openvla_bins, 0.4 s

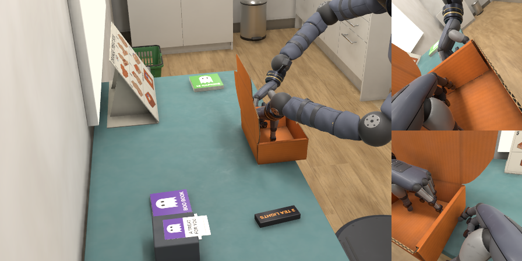R 263 -48 1930, 21 97 -16, -96 17 -22, 57, tips 15 -2 124, 14 97 125, 6 44 74, -10 40 67, -21 39 59. L 242 9 1829, -3 79 61, 28 59 -75, 69, tips 15 12 123, 15 -100 125, 6 -44 74, -10 -40 66, -21 -39 59. Base. Camera 952, -4 -87 -50

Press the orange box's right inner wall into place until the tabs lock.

126 128 130 125 125 124 153 128 128 128 129 128 129 128 128 128 128 128 128 128 128 128 134 119 131 115 107 87 164 128 127 128 128 129 128 128 128 128 128 128 128 128 128 128 128 128 128
